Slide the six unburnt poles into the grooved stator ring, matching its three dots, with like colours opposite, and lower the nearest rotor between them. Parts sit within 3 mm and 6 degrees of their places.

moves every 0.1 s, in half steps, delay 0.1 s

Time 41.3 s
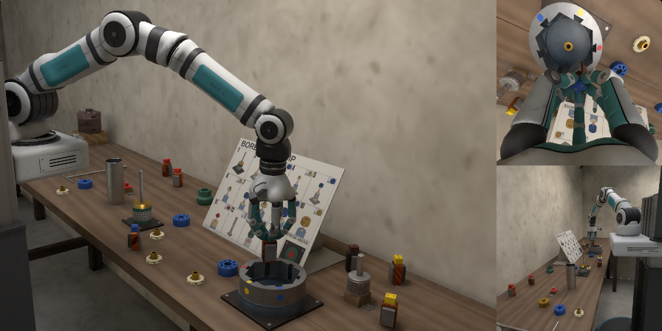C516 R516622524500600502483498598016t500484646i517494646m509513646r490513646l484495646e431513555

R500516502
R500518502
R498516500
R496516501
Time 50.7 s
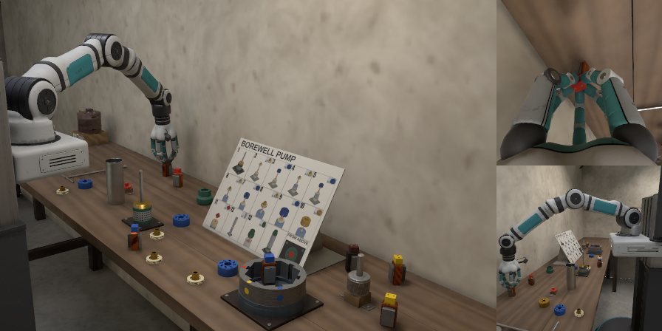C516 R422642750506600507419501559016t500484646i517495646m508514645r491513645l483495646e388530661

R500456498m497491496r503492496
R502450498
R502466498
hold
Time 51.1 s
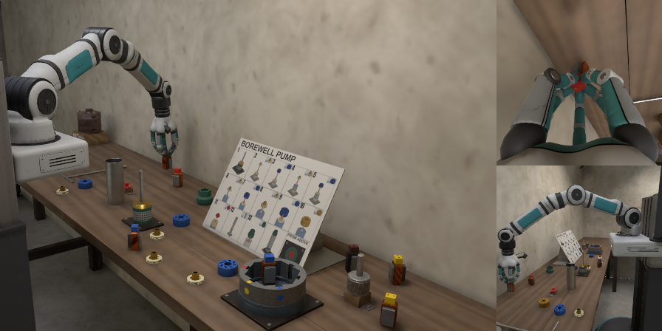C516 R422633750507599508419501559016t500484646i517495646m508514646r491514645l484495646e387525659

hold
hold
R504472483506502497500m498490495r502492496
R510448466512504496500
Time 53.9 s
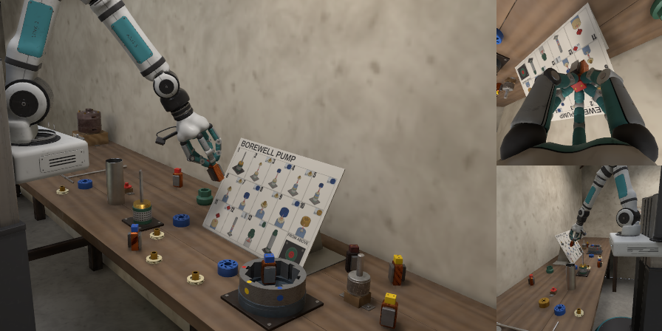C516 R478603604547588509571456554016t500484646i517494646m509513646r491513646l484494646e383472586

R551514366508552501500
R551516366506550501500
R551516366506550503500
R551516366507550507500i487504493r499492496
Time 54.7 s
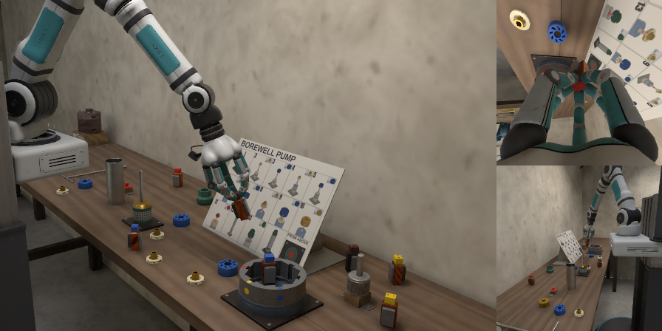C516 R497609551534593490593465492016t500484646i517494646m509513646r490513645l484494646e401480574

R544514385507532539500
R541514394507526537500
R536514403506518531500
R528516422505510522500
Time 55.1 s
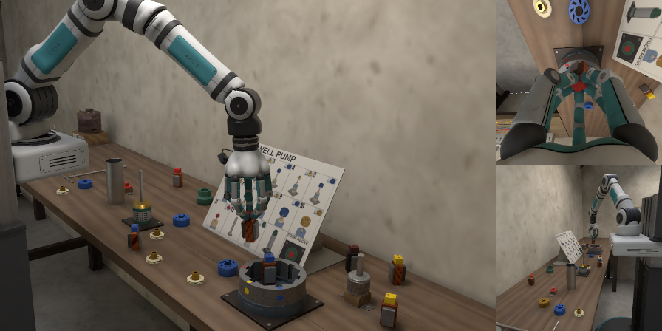C516 R506612525502600492595495468016t500484646i517494646m509513646r490513645l484494646e422499560

R519520443502506512500
R510528468501502506500t500509495i487503493r499493497
R504534485
R501534496
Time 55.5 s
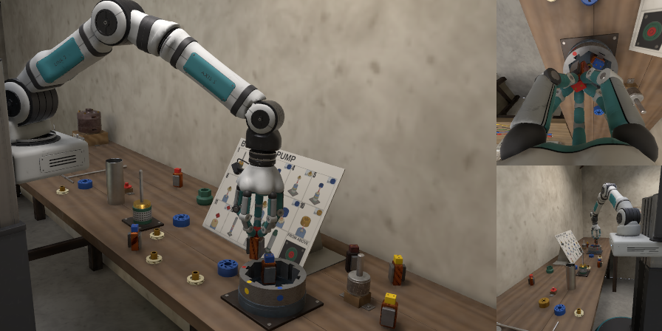C516 R509618517495600494594502466016t500484646i517494646m509513646r490513645l484494646e428509554

R500528500
R498516500
R498506500
hold
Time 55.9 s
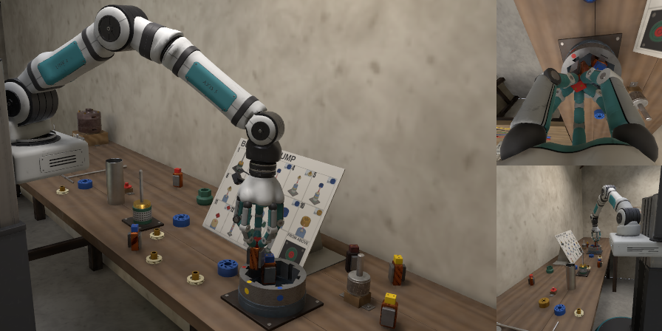C516 R509622516496600493594502466016t500484646i517494646m509513646r490513645l484494646e429510554

hold
hold
hold
R499500504
R497500504
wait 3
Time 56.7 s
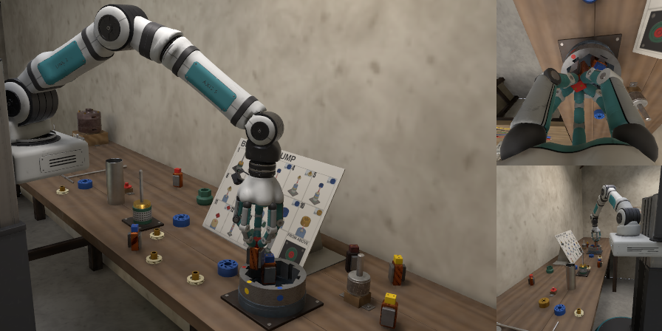C516 R509622517496600493594502466016t500484646i517494646m509513646r490513645l484494646e429510554

Rm501491496r499494498
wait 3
R496502501502500498500
R496506501
R496512501
R498516500
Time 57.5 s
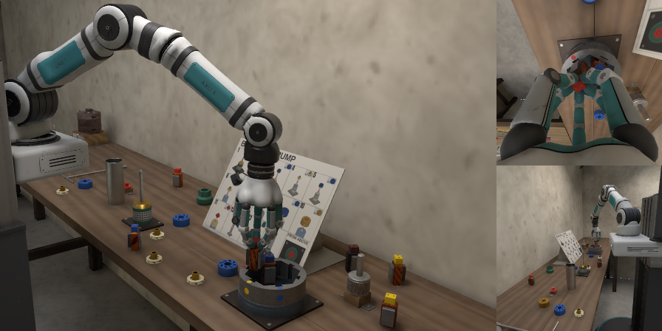C516 R508624517497600494594501466016t500484646i517494646m509513646r490513645l484494646e429510554

R498516500
R500514500
R500512500
R498508500
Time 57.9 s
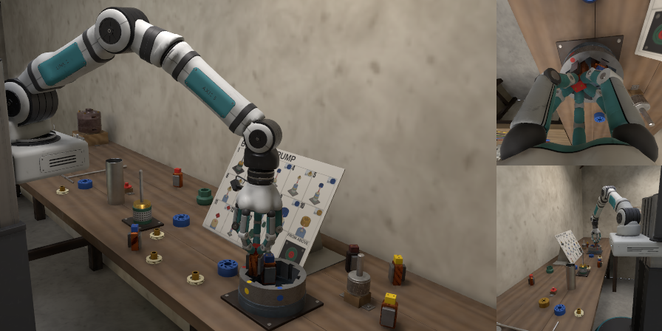C516 R508627517497600494594501466016t500484646i517494646m509513646r490513645l484494646e430512553

hold
hold
hold
R498508500
R498518500
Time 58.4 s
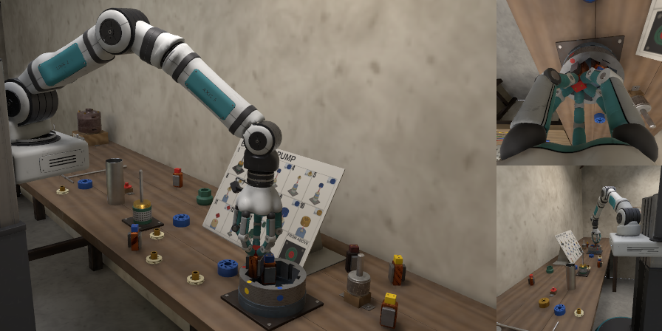C516 R508628517497600494594501466016t500484646i517494646m509513646r490513645l484494646e430512553

R498528502
R500530502
R500526500l513501493
R498520500
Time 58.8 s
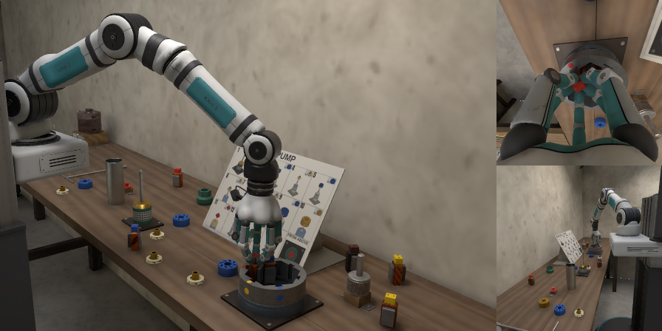C516 R508634517497600494594501466016t500484646i517494646m509513646r490513645l484494646e432516552

R498510500
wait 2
Rt500507496i491502495m499494497r499496498l509501495
Rt500502499i497501499m500498499r500499500l503500499
Rt500499500i501500500m501500500r499500500l499500500
Rm501500500r499500500
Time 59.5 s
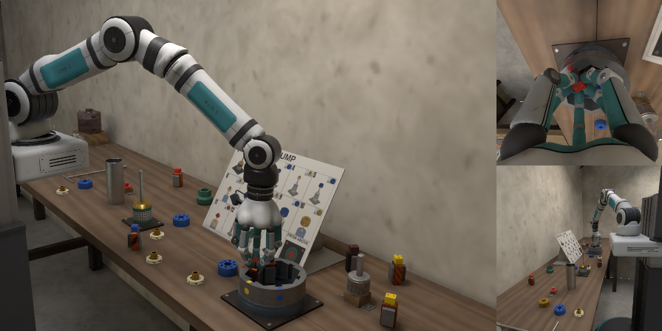C516 R508635517497600494594501466019t500483646i518494647m509514646r490514646l482494646e432516552

Rt500499500m501500500r499500500
Ri501499500m501501500r499501500l499499500
Rt500497500i503499500m503502500r498502500l497499500
R498496502t500499500i501499500m502501500l499499500
R497480504t500496500i504499500m503503500r497503500l496499500
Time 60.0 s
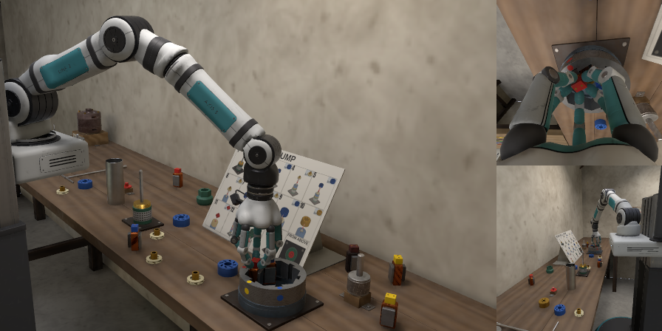C516 R508635517497600494594501466024t500480646i520493647m511516646r488516646l480493646e432516552

R495464511500500498500t500496500m503503500r497503500
R491460525497498494500t500496500m503503500l497499500
R487464542496496488500r499502500
R479470567495494478500t500498500i501500500r499502500l499500500
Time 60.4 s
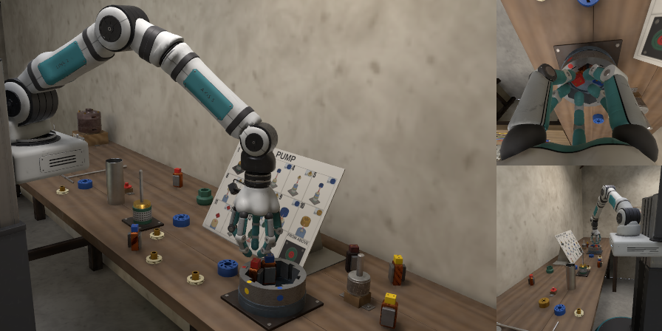C516 R507627522501600492594496467032t500476646i523492647m514519646r486519646l477492646e428507556

R471474588494490469500t500499501r499501501
R466474607491484463500
R461474616493480461500
R460474624495474464500
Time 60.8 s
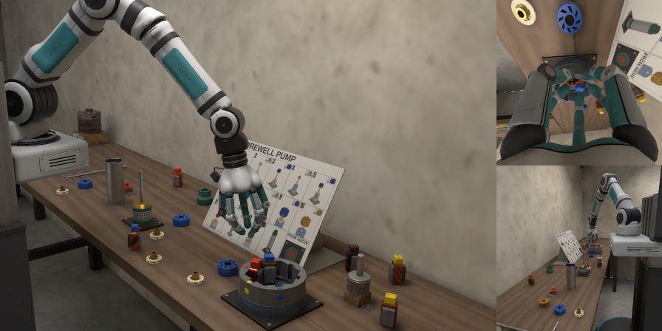C516 R501621543528595489593470478034t500475647i524492647m515520646r485520647l477492646e414489568

R458474626496470472500
R458474630500468482500
R458476630501468492500
R461478632502468498500
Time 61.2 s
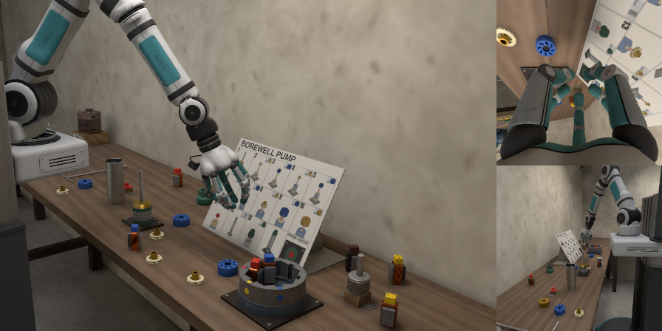C516 R493615571544590495590456500034t500475647i524492647m515520646r485520647l477492646e402480578

R461480634500466500500
R459484634500466500500
R457486635500466500500
R457492635500468502500
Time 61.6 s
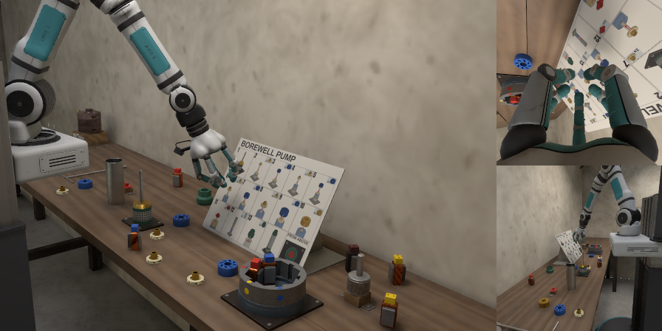C516 R485611599545589506587455522034t500475647i524492647m515520646r485520647l477492646e393476586

R455496635500468502500
R455502635500466502500
R453506633500466502500
R451512633501466504500
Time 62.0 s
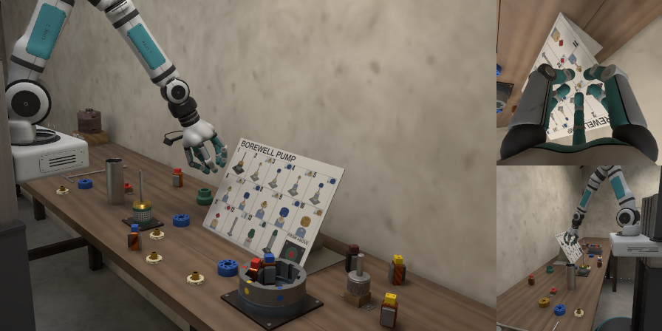C516 R475610627542590515579456542034t500475647i524492647m515520646r485520647l477492646e390475594

R449516634501466504500
R449522634500466502500
R449524632500466502500
R448528630498466502500
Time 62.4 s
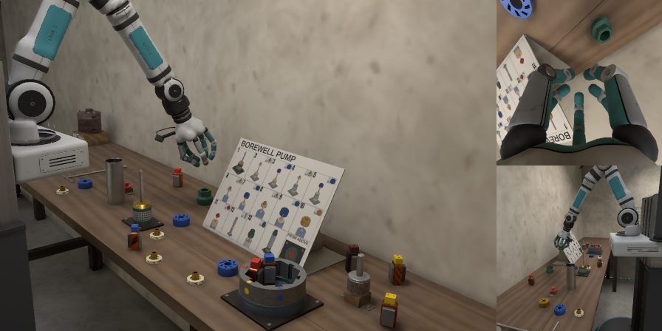C516 R464614655536590524567457560034t500475647i524492647m515520646r485520647l477492646e391477603

R449530632498468502500
R447532632495468505500
R446534630491468507500
R448534628482470514500
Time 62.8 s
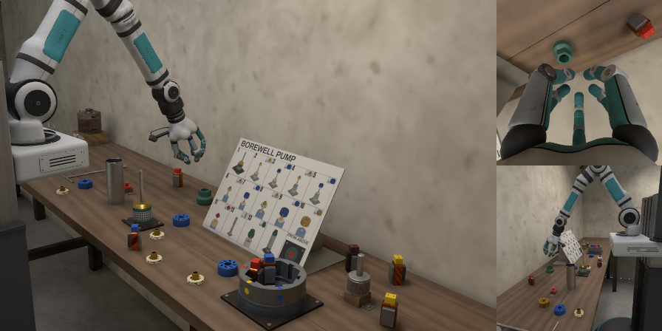C516 R453620682527592528552462576034t500475647i524492647m515520646r485520647l477492646e393484618

R452534625475472521500
R455534619469478526500
R459532606469484526500
R465528587474488519500
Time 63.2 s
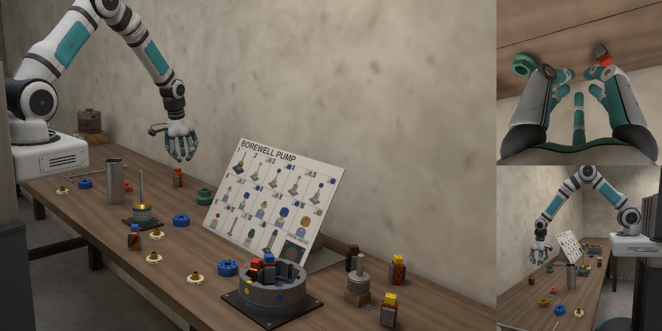C516 R443627707507599510543488589034t500475647i524492647m515520646r485520647l477492646e396498637

R472524566482492514500
R482522545489496509500
R489518528
R493512511
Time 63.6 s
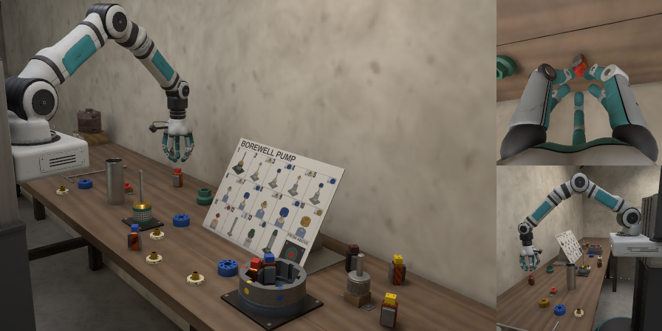C516 R438632718500600500540500592034t500475647i524492647m515520646r485520647l477492646e397510646

hold
hold
R502500498
hold
hold
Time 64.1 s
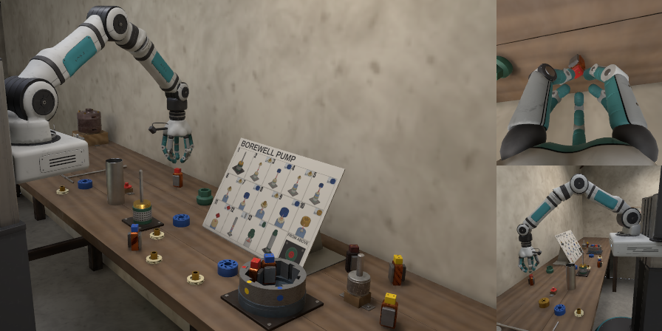C516 R438632718500600500540500592034t500475647i524492647m515520646r485520647l477492646e397510647

hold
hold
R499500496
hold
R501500496
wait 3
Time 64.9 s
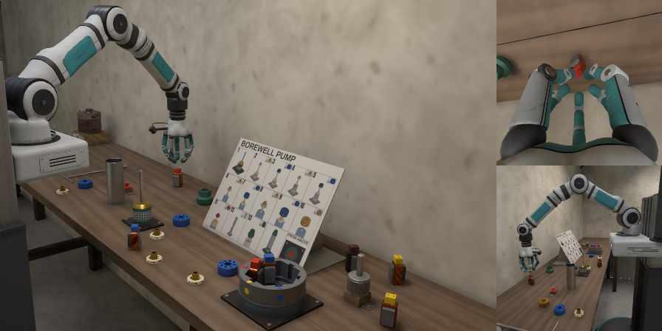C516 R438632718500600500540500592034t500475647i524492647m515520646r485520647l477492646e397510646

R499522494498498500500
R499544492498496500500t500503500i499500500m499500501r502498500l501500501
R499552494t500506500i495501500m497497501r504496500l504501501
R500542498i492503500m495494500r503496500l508502500
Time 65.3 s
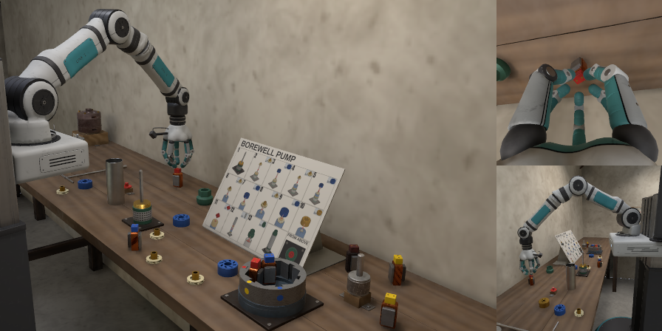C516 R438639717500600499538501592030t500478647i522493647m514520647r486519647l477493647e398514648

R500526498t500506500i495502500m497495500r503495500l506502500
Rt500505500m496495500r503495500l506502500
Rt500501499i498500499m499499499r501499499l502501499
Rt500503498i493502497m497495497r503496497l506502497
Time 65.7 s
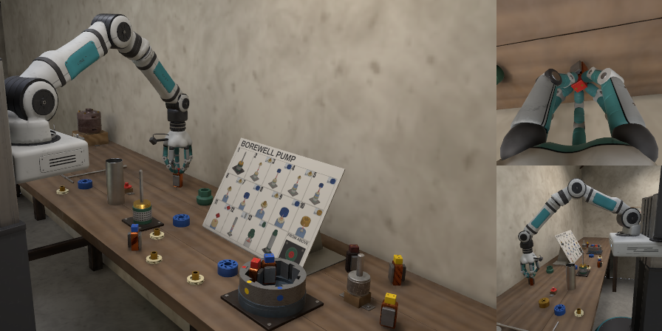C516 R438642717500600499538501592020t500483647i519494647m510515647r489515647l483494648e399516649

Rt500506496i489503494m496493495r505493495l509503494
R500498498i490503495r504494496
R500486498
R500470498l508502496
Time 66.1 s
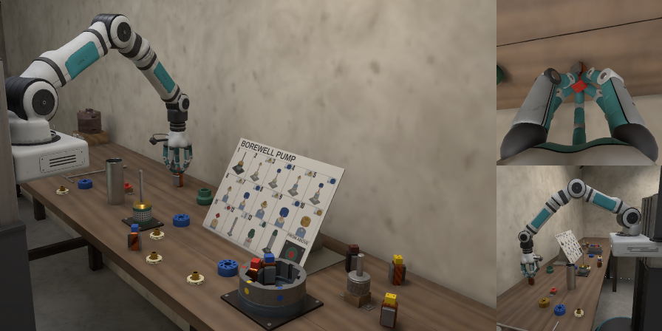C516 R438642717500600499538501592017t500484646i518495646m509513646r491514646l484495646e398515649

R500458498m498495497r502495497
R500454498i490503495m498494497r502494497
R500468498t500506497i488503494m497493496r502493497l510502495
Rt500507496i487504493m496492495r503492496l511502494
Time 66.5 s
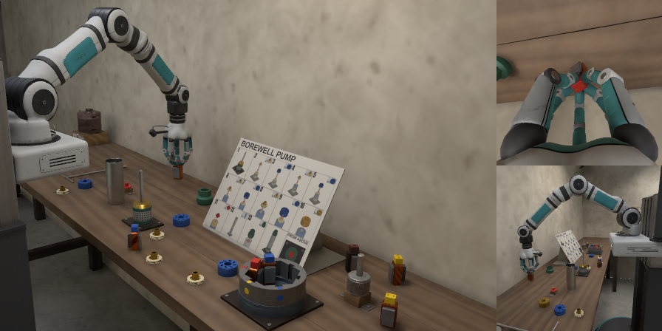C516 R438634717500600500538501592017t500484646i518495646m509513646r491514645l484495646e397511647

Rm496491495l512503493
hold
R501494496502500500500i487503493m497491496
R504474483506500497500r503492496l512503494
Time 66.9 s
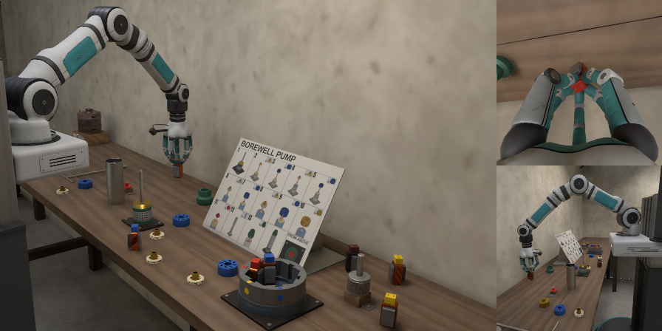C516 R438633717500600500538500592016t500484646i517495646m509513645r491513645l484495646e397510646

R508450467509502493500
R515434446519506488500
R520432425528508482500
R526432404533514476500
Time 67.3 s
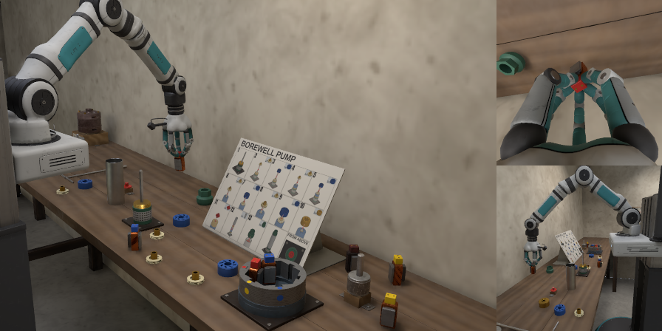C516 R441621707509599513541485590016t500484646i517495646m509513646r491513645l484495646e393494633

R530436391535518473500
R535442382533522476500
R537450378528526480500t500508496i486504492m498492496r502492496l512503493
R541458378517528488500
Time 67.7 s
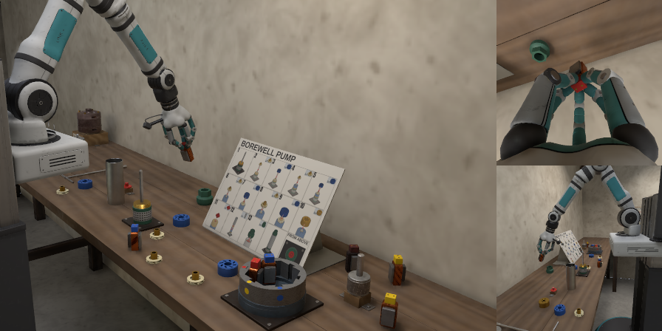C516 R448610687527591531548459578016t500484646i517495646m509513646r491513645l484495646e387481616

R543464377509530493500
R547470377504530498500
R548476375500530500500
R552482372500530500500
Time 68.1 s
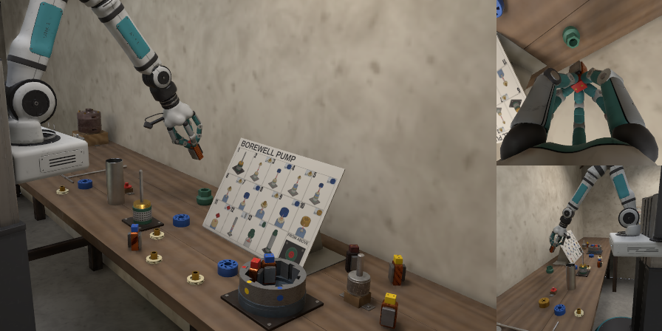C516 R458601658539587530562452561016t500484646i517495646m509513646r490513645l484494646e379473597

R552486372498530500500i486503493m499491496
R552490372498530500500
R554494374498532500500
R554498374498532500500
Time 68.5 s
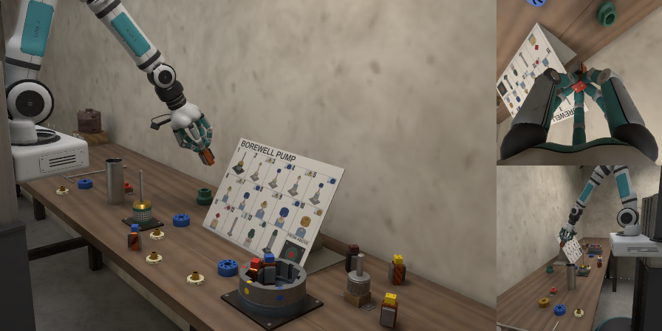C516 R469599631544587520574451546016t500484646i517494646m509513646r490513645l484494646e377471590

R556500372496532501500m499492496r501493497
R556504372496530499500
R558506373498530498500
R558508375500532498500
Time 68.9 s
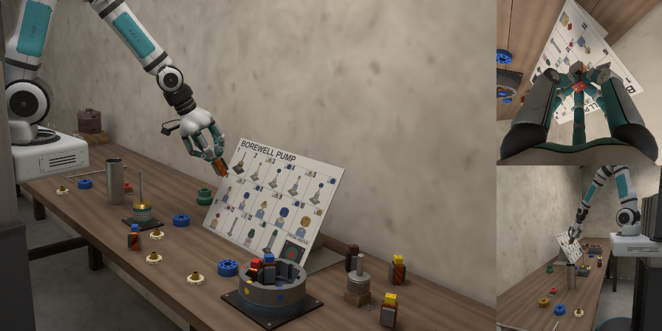C516 R481599604548587509582451529016t500484646i517494646m509513646r490513646l484495646e381472586

R558512373500532500500
R560514375500530500500
R560514375500530498500
R560516375500530498500
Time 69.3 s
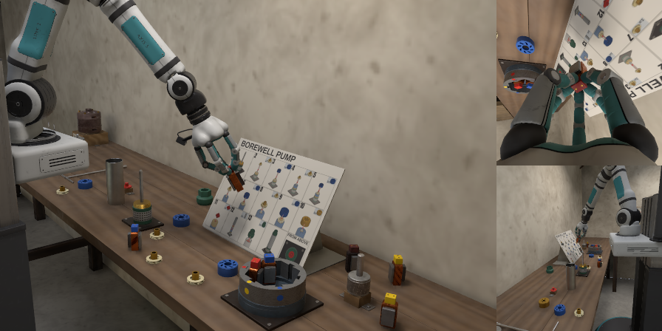C516 R491601582549587500586451512016t500484646i517494646m509513646r490513646l484495646e388474582

R560516375502530500500
R563518377504530503500
R565518377505528507500
R565520377508528517500
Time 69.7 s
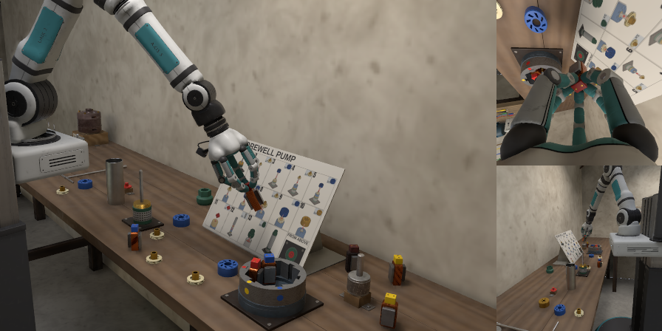C516 R506605552546588492588453489016t500484646i517494646m509513646r490513646l484495646e403481572

R563518381511526525500i485503492m500492497l513502493
R555516398512522531500
R547512415510516531500
R543510424510512531500
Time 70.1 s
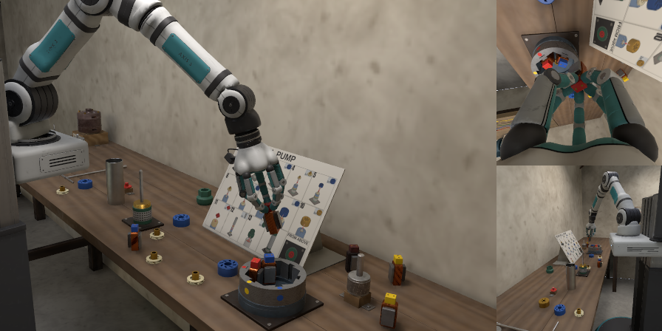C516 R517609530525597494592474472016t500484646i517494646m509513646r490513646l484494646e419495561

R538510433510510527500
R533510441507508521500r500493498
R531508447507506519500
R530510450506504517500
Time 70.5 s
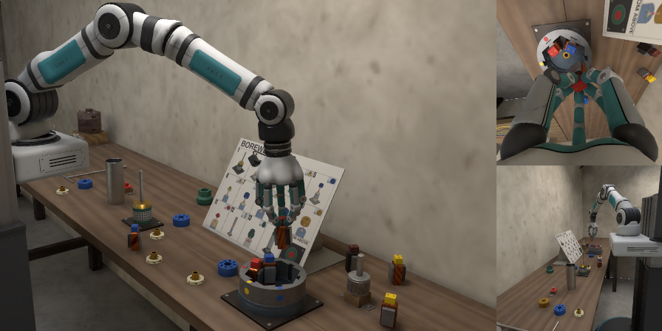C516 R524611517506600499593494465017t500484646i517494646m509513646r490513646l484494646e431514553

R528518452504502514500
R518526465
R510532481500500502500
R505530493
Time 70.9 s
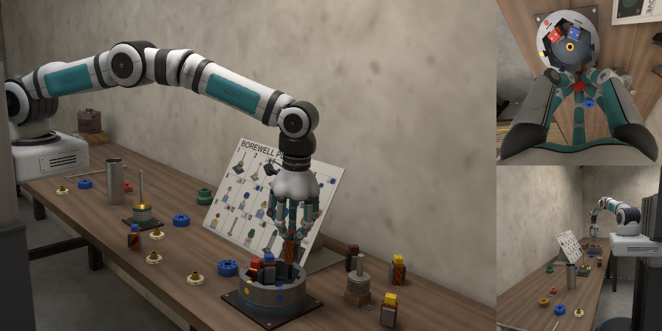C516 R528616509499600502593501464017t500484646i517494646m509513646r490513646l484494646e437532548

R502532498
R498522500
R498508500
hold
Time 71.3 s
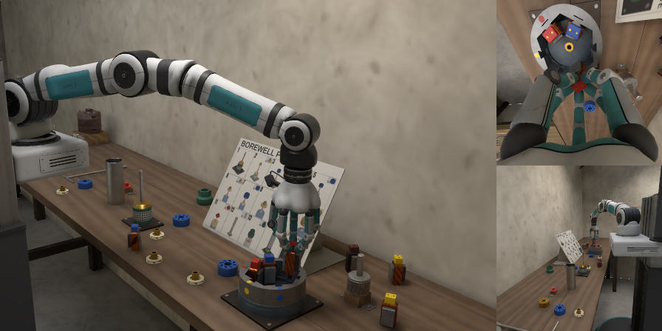C516 R528621509500600502593501464017t500484646i517494646m509513646r490513646l484494646e438535547

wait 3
R498498502
R497498504
hold
hold
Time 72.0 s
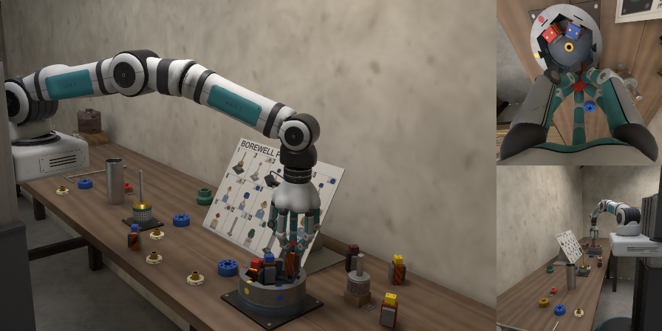C516 R528621509499600502593501464017t500484646i517494646m509513646r490513646l484494646e438534548

hold
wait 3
R498504500498502498500
R498508500498504496500
R498512502498502496500
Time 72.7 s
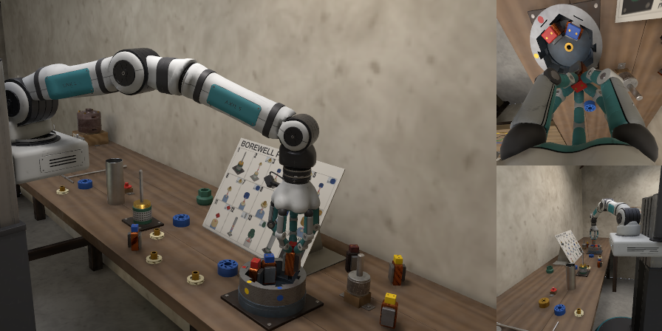C516 R528622509501600500593500463017t500484646i517494646m509513646r490513646l484494646e438533548

R498514502
R498518502
R498516500
R498516500
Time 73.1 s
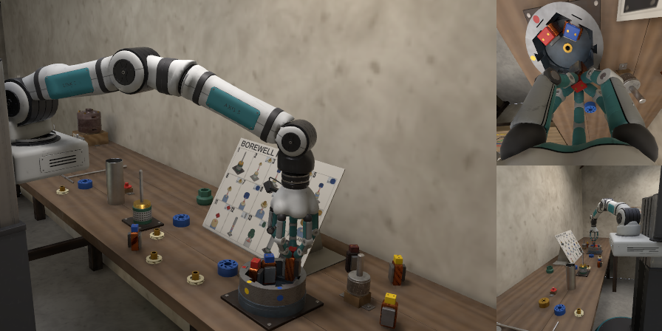C516 R528626509501600500593499463017t500484646i517494646m509513646r490513646l484494646e438534548

R498514500
R498510500
hold
hold
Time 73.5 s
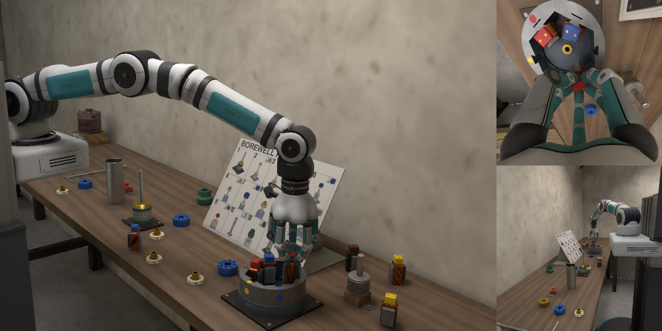C516 R528628509502600500593499463017t500484646i517494646m509513646r490513646l484494646e438535548

hold
R498508502
R498518502
R498528500
R498530500
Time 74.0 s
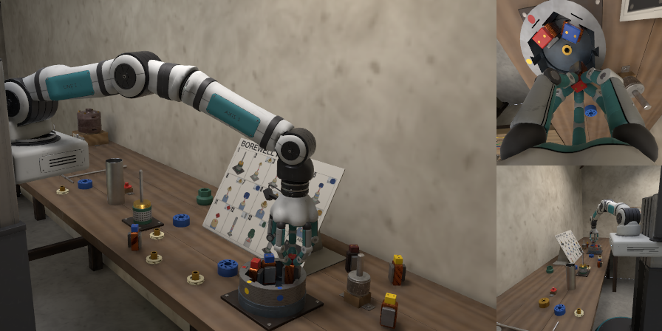C516 R528630509501600500593499463017t500484646i517494646m509513646r490513646l484494646e438536548

R498526500
R498518500i485503491m501493497l513501493
R498510500
hold
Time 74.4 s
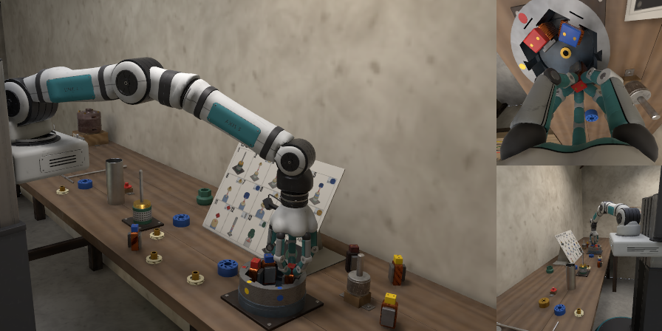C516 R528636509501600500593499463016t500483646i517494646m509513646r490513646l484494646e439539547

hold
Rt500506497i488502494m500495498r500495498l510501495
Rt500502499i496501498m500498499r500498499l503500498
Rt500499500i501500500m501500500r499500500l499500500
Rm501501500r499501500
hold
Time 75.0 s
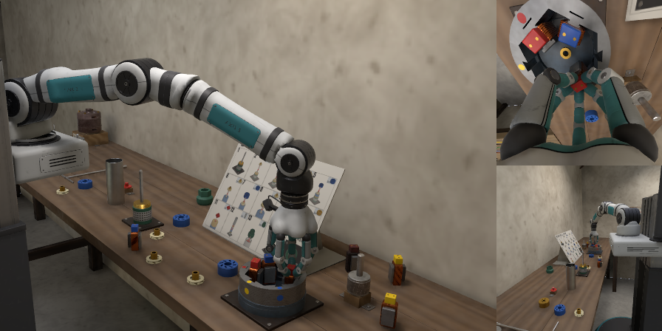C516 R528636509502600500593499463019t500482646i519494647m510514646r490514646l483494646e439539547

Rt500499500i500500499m501501500r499501500l499500500
Rt500497500i502499500m502502500r498502500l497499500
R498494502t500498500m501501500r499501500l498499500
R499474506500502498500t500496500i504498500m503504500r497504500l496498500
